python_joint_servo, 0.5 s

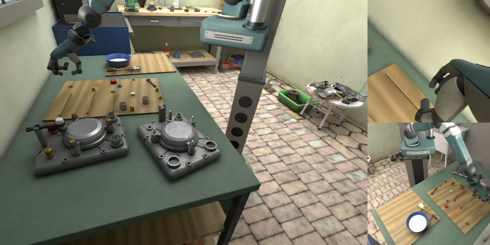R joints -41 60 79 2 0, 572 473 924, 3 3 -100, 75 66 4, 16, tips 17 25 106, 17 68 108, 6 43 74. Torso joints 747. Base. Camera -83 996 1251, 25 -77 -59, -94 -35 6
arm.servo_j([-0.724, 1.046, 1.374, 0.036, 0.003])
arm.gripper.move(0.016)
arm.move_thumb(0.017, 0.025, 0.106)
arm.move_index(0.017, 0.068, 0.108)
arm.move_middle(0.006, 0.043, 0.074)
torso.move(0.747)
base.move(0.000, 0.000, 0.000)

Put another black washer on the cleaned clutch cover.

arm.servo_j([-0.549, 1.131, 1.200, 0.127, -0.002])
arm.move_thumb(0.017, 0.025, 0.107)
arm.move_index(0.017, 0.068, 0.107)
